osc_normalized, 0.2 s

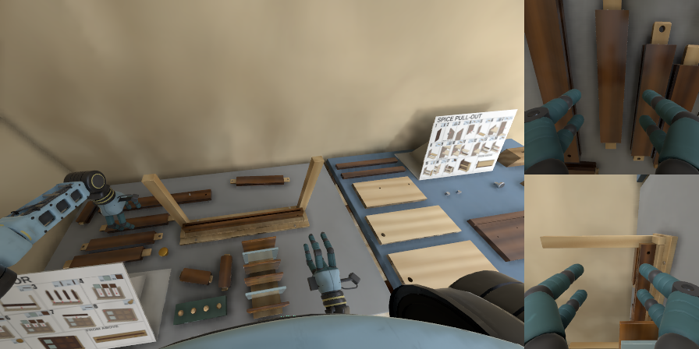R 290 -207 899, 100 -1 0, 0 0 -100, 67, tips 19 -41 131, 19 41 131, -19 42 131, -19 -41 131. L 518 452 836, 0 0 -100, -100 -1 0, 74, tips 19 45 131, 19 -45 131, -19 -45 131, -19 45 131. Base. Camera 128 -11 1467, 63 -10 -77, -16 -99 0

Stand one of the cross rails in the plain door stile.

[0.000, 0.000, 0.000, 0.000, 0.000, 0.000, -0.19, 0.000, 0.000, 0.000, 0.000, 0.000, 0.000, 0.000, 0.000, 0.000, 0.000, 0.000, 0.000, 0.004, -0.003, 0.000, 0.000, 0.000, 0.000, -0.33, 0.000, 0.000, 0.000, 0.000, 0.000, 0.000, 0.000, 0.000, 0.000, 0.000, 0.000, 0.000, 0.000, 0.000, 0.000]
